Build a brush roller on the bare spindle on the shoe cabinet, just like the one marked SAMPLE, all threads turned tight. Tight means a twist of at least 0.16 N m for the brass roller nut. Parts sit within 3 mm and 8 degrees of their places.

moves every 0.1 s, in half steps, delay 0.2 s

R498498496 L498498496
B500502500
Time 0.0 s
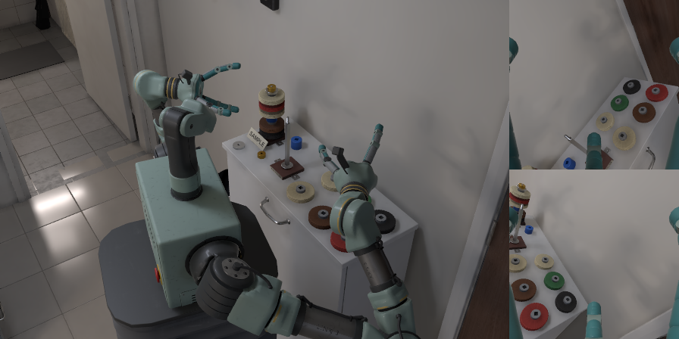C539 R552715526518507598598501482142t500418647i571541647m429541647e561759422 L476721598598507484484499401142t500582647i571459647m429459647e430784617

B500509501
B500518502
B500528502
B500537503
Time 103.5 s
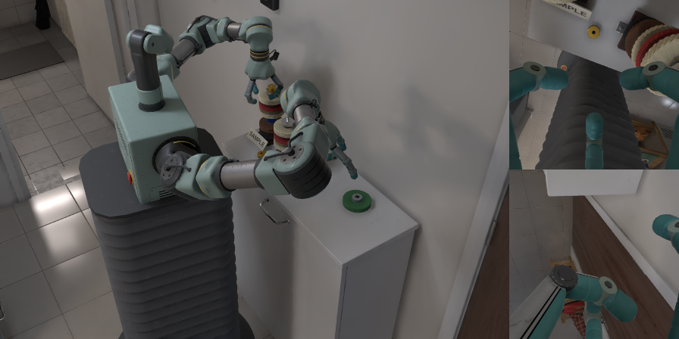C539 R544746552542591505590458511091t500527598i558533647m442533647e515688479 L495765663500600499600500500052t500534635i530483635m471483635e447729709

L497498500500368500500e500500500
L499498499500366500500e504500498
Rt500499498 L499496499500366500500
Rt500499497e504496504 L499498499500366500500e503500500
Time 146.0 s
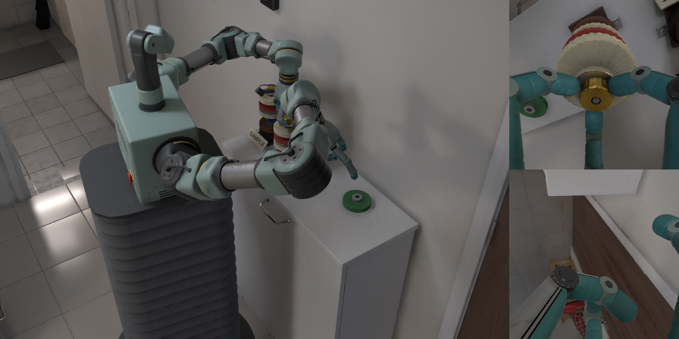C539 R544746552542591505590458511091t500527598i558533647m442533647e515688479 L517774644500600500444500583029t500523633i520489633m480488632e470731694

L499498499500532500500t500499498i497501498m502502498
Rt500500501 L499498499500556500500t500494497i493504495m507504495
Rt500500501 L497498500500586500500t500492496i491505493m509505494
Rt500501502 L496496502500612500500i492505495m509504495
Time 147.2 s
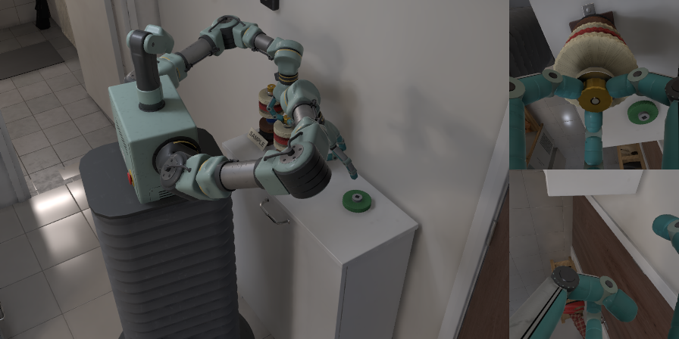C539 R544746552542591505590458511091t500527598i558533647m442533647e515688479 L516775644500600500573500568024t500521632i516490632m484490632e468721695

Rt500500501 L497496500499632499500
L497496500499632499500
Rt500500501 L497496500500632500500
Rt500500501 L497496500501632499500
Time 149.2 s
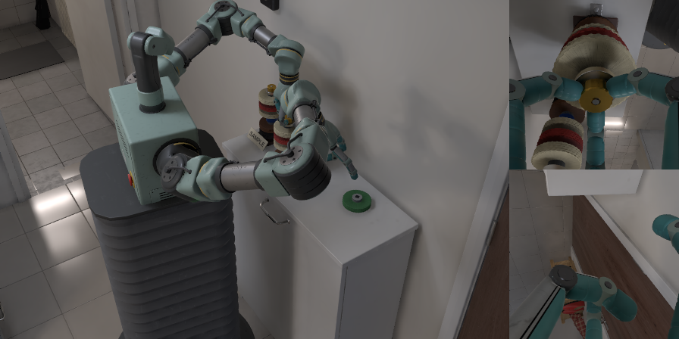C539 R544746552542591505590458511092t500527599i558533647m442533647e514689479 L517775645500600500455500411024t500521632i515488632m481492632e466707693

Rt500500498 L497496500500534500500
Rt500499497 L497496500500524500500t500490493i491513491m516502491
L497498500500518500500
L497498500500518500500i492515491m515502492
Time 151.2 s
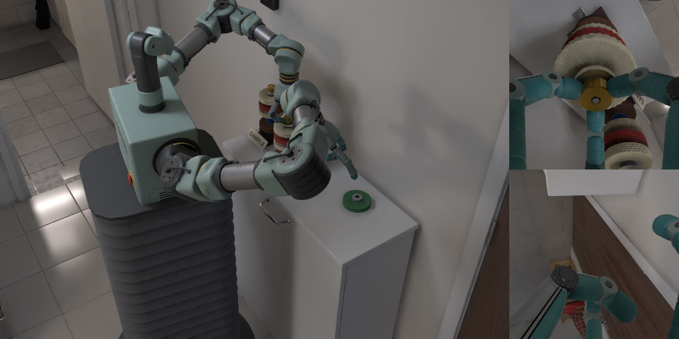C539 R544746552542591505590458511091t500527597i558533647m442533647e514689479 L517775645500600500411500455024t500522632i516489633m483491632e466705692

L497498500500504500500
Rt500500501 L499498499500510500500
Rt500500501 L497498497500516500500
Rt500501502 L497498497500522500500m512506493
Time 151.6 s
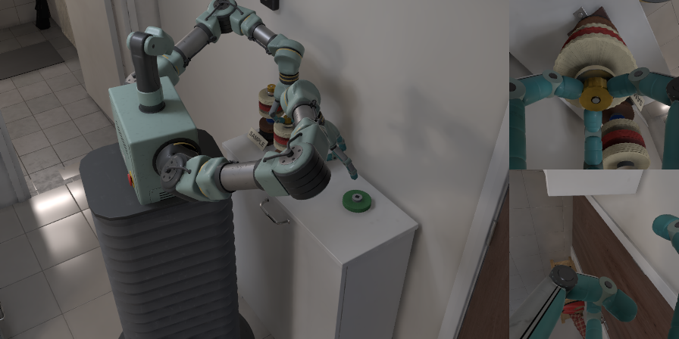C539 R544746552542591505590458511091t500527598i558533647m442533647e514689479 L517775645500600500411500454024t500522632i516489633m484489632e466705692

L497498497500524500500
L496496499500520500500
Rt500499498 Lm511508492
Rt500499497
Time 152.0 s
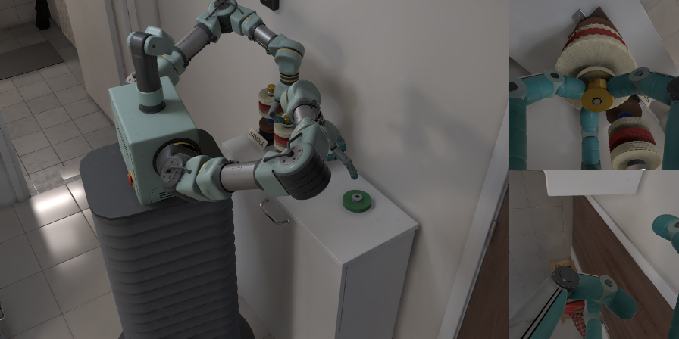C539 R544746552542591505590458511092t500528600i558533647m442533647e514689479 L517775644500600500407500464024t500522632i515491632m485486632e466705692

L496498502t500489493i491507493m512509491
hold
Li490505493m511510491
L496498502500498500500t500494497i494503497m507506496
Rt500500501 L496498502500496500500t500499500i499500500m501501500
L496498502500488500500t500502500i501500500m499499500
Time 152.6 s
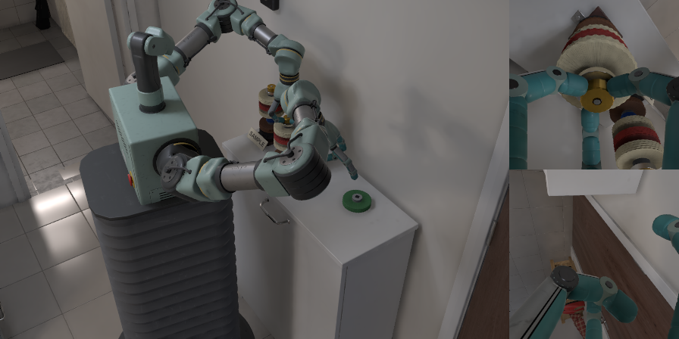C539 R544746552542591505590458511091t500527597i558533647m442533647e514689479 L517775644500600500405500468024t500522632i517495632m485486632e466704692

L496498502500478500500t500503500i503499500m498499500
Rt500500502 L496498502500456500500t500504500i504498500m497498500
Rt500501502 L497498503500422500500t500504500m497499500
Rt500501502 L497498503499392499500t500501500
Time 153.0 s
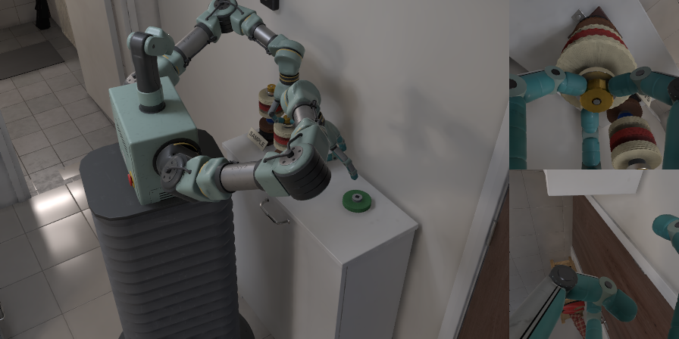C539 R544746552542591505590458511091t500527598i558533647m442533647e514689479 L517774644500600500407500464027t500523633i518494633m484485633e466705692

L496498502499372499500i503497500m498500500
Rt500499498 L494498500500386500500i502496500m498502500
Rt500499497 L496498499500424500500i501496500m498502500
L497498500m498502500
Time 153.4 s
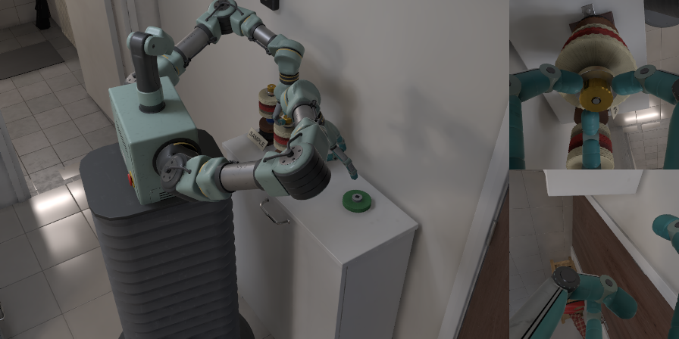C539 R544746552542591505590458511092t500528600i558533647m442533647e514689479 L517775645500600500432500427033t500527632i521492633m481484633e466706693

hold
hold
hold
Rt500500501 L497496500500502500500t500496500i497501500m503502500
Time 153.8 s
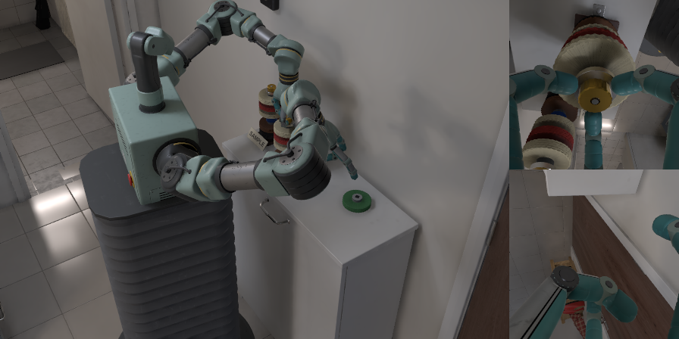C539 R544746552542591505590458511091t500527598i558533647m442533647e514689479 L517775645500600500469500405035t500526632i523488633m478487633e466707693

L497496500500504500500t500495500i495502500m505503500
Rt500500501 L497496500500510500500t500495500
Rt500500501 L497498500500516500500t500496500i495502500m505503500
Rt500501502 L497498500500526500500t500502500i495502500m500501499
L497498500500536500500t500500499i498501499m503502498
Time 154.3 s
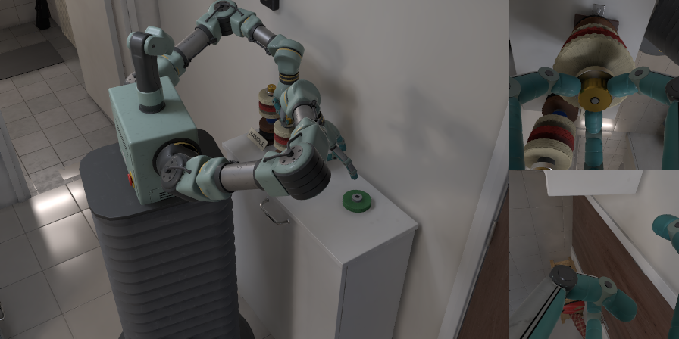C539 R544746552542591505590458511091t500527598i558533647m442533647e514689479 L517774645500600500467500406027t500522633i519489633m481489633e466707693

L497498500500544500500t500496497i493504495m509505494
Rt500499498 L499498499500546500500t500493496i491506493m511506493
Rt500499497 L499498499500546500500
L499496499500546500500t500493496i491507493m512504493
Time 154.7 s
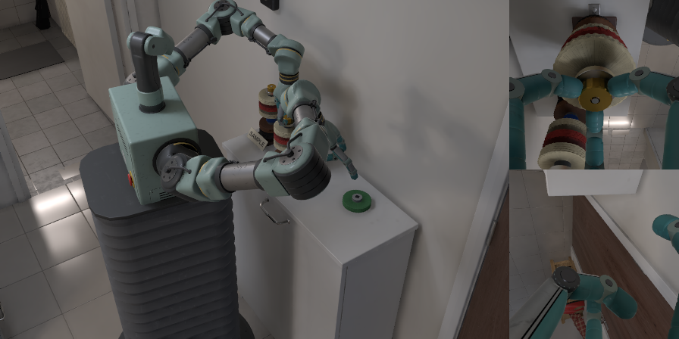C539 R544746552542591505590458511092t500528600i558533647m442533647e514689479 L517775645500600500450500413025t500522632i517489633m482490633e466707693

L497496500500546500500t500492496i491509493m514504492
L499496499500546500500t500491495i490511492m516503491
L499496499500538500500i491512492
Rt500500501 L499496499500528500500i491513491m516501491
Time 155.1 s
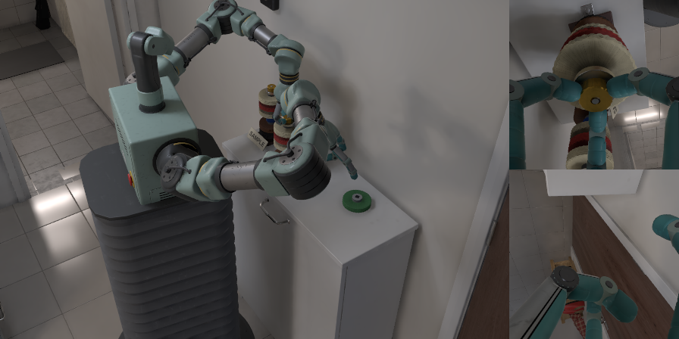C539 R544746552542591505590458511091t500527598i558533647m442533647e514689479 L517775645499600500432500427025t500521632i515487632m481493632e466706693

L497496497500520500500
Rt500500501 L497496497500516500500i492514492m515502492
Rt500500501 L497496497500516500500
Rt500501502 L497496497500516500500
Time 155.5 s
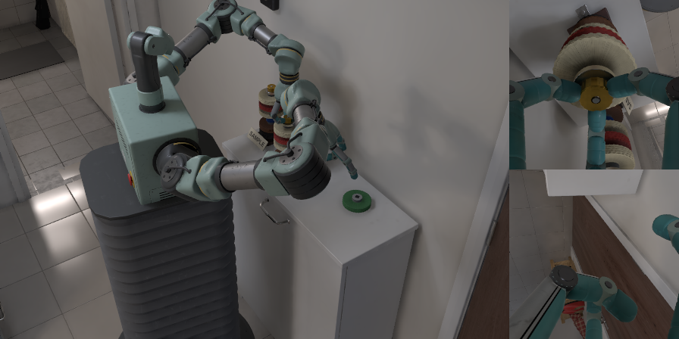C539 R544746552542591505590458511091t500527598i558533647m442533647e514689479 L517775645499600500418499442024t500521632i514487632m482493632e466705692

L497496497501516499500
L497498497501516499500i492513492m516501492
Rt500499498 L499498499500518500500
Rt500499497 L499498499500518500500
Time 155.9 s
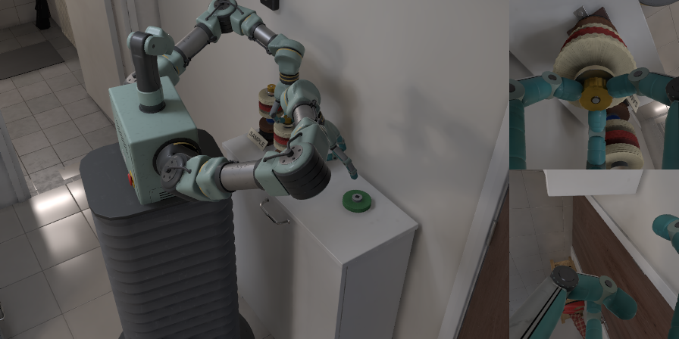C539 R544746552542591505590458511092t500528600i558533647m442533647e514689479 L517774645499600500413500450024t500521632i515488632m482493632e466705692

L497498500500498500500i492514492m517500491
hold
Lm518498491
hold
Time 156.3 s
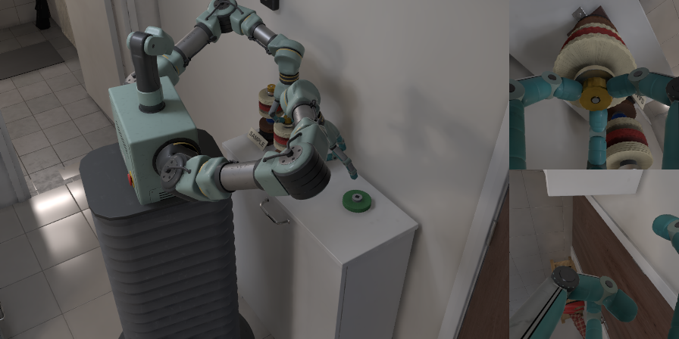C539 R544746552542591505590458511091t500527598i558533647m442533647e514689479 L517774645500600500410500456024t500521632i515488632m481494632e466704692

Rt500500501
Lt500493496i492508494m512502494
Lt500498499i498504498m504501498
Rt500500502 Lt500501500i501500500m499500500
Lt500502500i502499500m498499500
Rt500501502 Lt500503500i503498500m498498500
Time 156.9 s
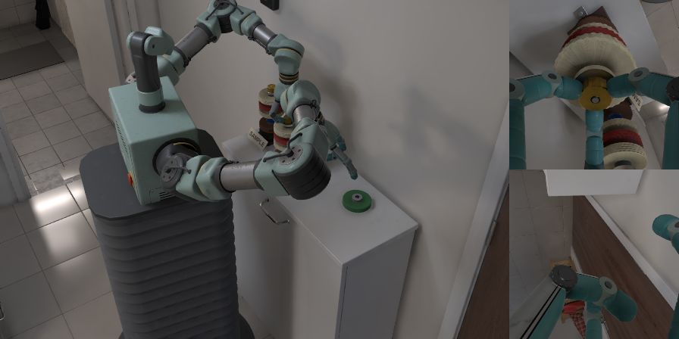C539 R544746552542591505590458511091t500527598i558533647m442533647e514689479 L517774645500600500412500452024t500522632i516489632m483491632e466705692

Lt500504500i504498500m497498500
Rt500500498 Lt500510502i511494502m489492502
Rt500499497 L497496500t500512507i515493508m486491508
Lt500511508
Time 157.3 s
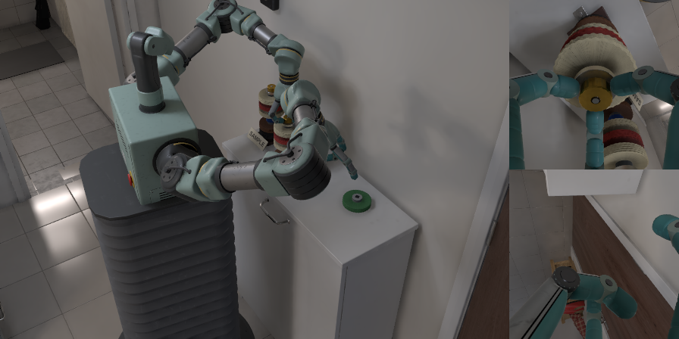C539 R544746552542591505590458511092t500528601i558533647m442533647e514689479 L517775645500600500412500453032t500526632i520487633m479489633e466705692

hold
Lt500504503
Lt500501501
Lt500502501
Rt500500501 Lt500499499
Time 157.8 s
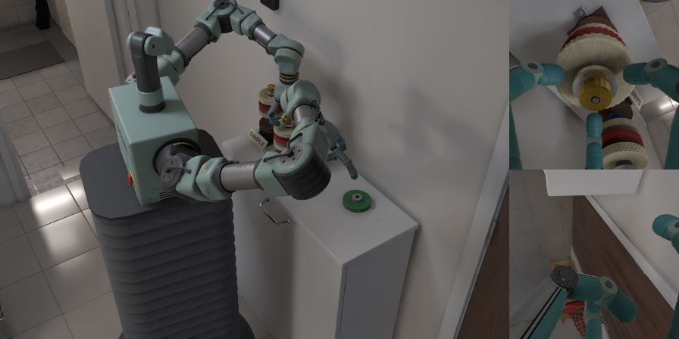C539 R544746552542591505590458511091t500527598i558533647m442533647e514689479 L517774645500600500412500453061t500538641i533480640m466481640e466705692

hold
Rt500501502 Lt500500499
hold
Rt500501502 L497496500
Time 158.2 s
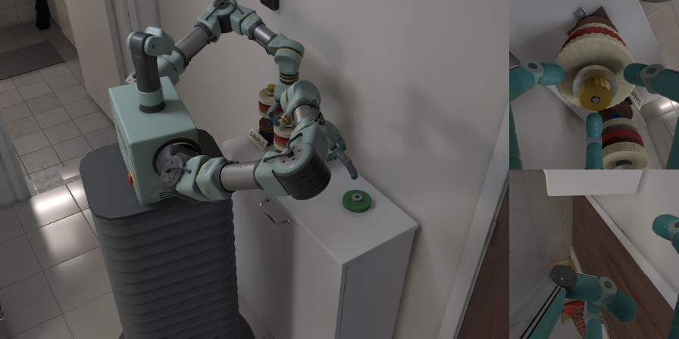C539 R544746552542591505590458511091t500527598i558533647m442533647e514689479 L517774645500600500412500453061t500538641i533480640m466481641e466704692

L497492500
Rt500499498 L496472499
L494448497501500499500
L481422494503504494500
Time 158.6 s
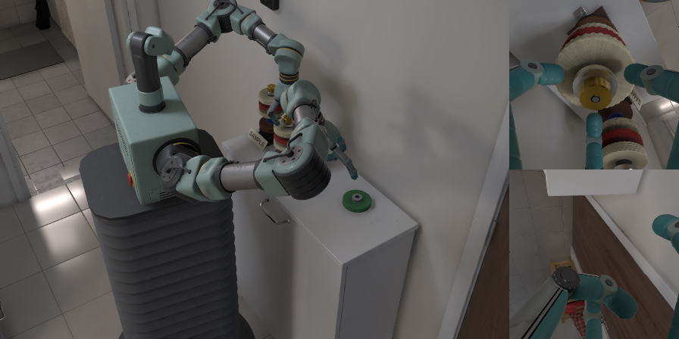C539 R544746552542591505590458511092t500528601i558533647m442533647e514689479 L517774645500600500412500453062t500539640i533480640m466481641e466704692

L461406489505510488500
L437408481510518480500
L417420476513524474500
L404438472517528469500
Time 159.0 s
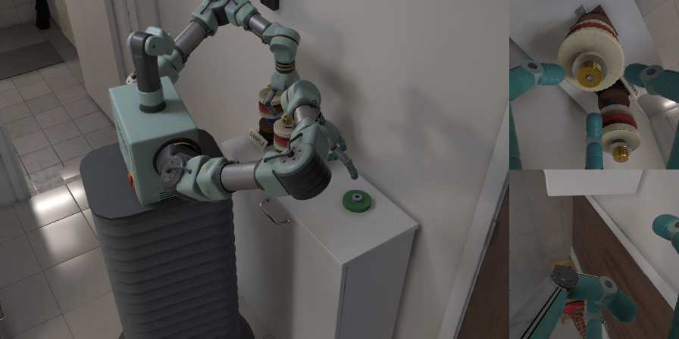C539 R544746552542591505590458511091t500527598i558533647m442533647e514689479 L515764644502600502411503455062t500539640i533480640m466481641e463698692

Rt500500501 L401446472515528468500
L401452470515528468500
Rt500501501 L404456472516528471500
Rt500501501 L418464477514524475500
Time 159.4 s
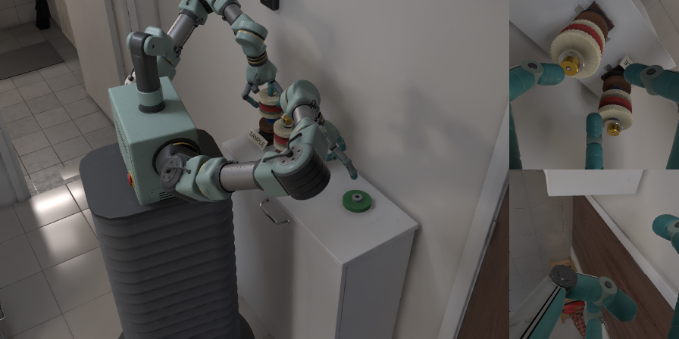C539 R544746552542591505590458511091t500527598i558533647m442533647e514689479 L501752640520598509407522469062t500539640i533480640m466481641e452688694

Rt500501502 L437472483510518480500
Rt500500501 L461482489505510488500
Rt500499498
hold
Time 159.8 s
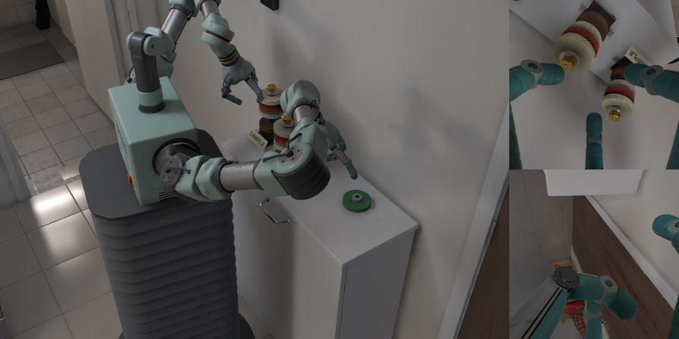C539 R544746552542591505590458511092t500528600i558533647m442533647e514689479 L488745636537592513409538485062t500539640i533480640m466481641e444682694

L497498500
hold
hold
hold
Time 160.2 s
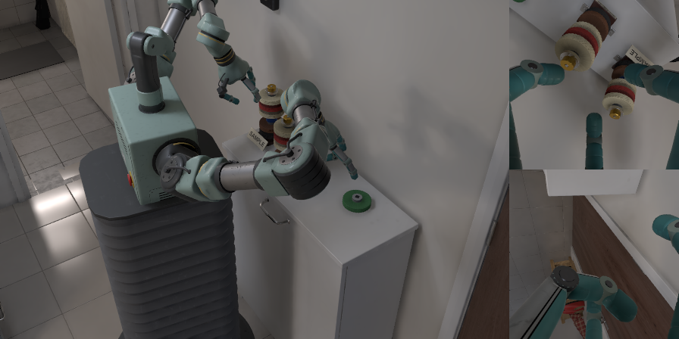C539 R544746552542591505590458511091t500527598i558533647m442533647e514689479 L486745635539591512409540487062t500539640i533480640m466481641e443681694

hold
Rt500500501 L496496499
hold
Rt500501501
Rt500501502
hold
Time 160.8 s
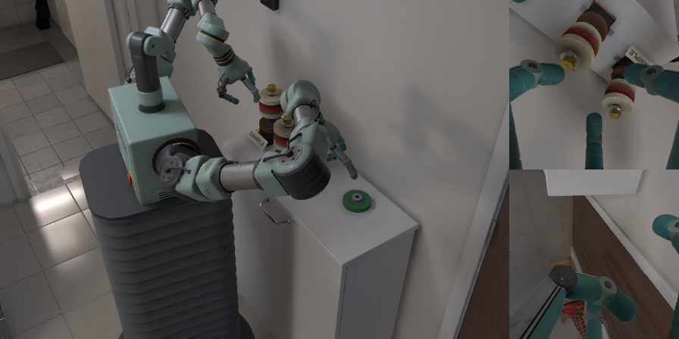C539 R544746552542591505590458511091t500527598i558533647m442533647e514689479 L486744635539591512409540487062t500539640i533480640m466481641e443681694

hold
Rt500499498
Rt500499497
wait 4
Rt500500501
hold
hold
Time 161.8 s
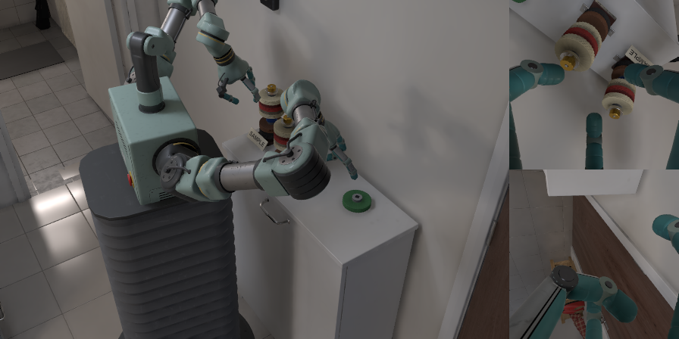C539 R544746552542591505590458511091t500527598i558533647m442533647e514689479 L486744635539591512409540487062t500539640i533480640m466481641e443681694

Rt500501501
Rt500501502
hold
hold
Rt500499498
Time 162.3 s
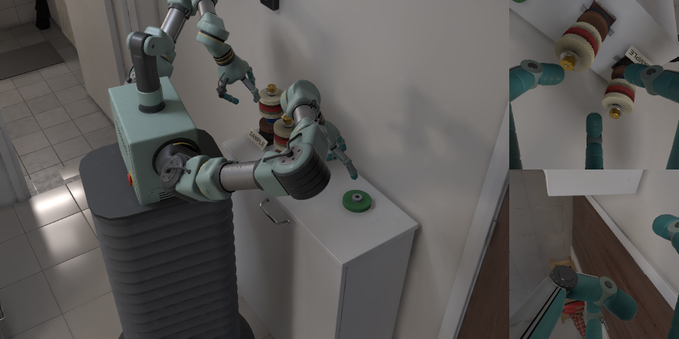C539 R544746552542591505590458511092t500528600i558533647m442533647e514689479 L486744635539591512409540487062t500539640i533480640m466481641e443681694

Rt500499497
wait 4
Rt500500501
hold
Rt500500501
Rt500500502
Rt500501502
hold
hold
Rt500499498
Rt500499497
done
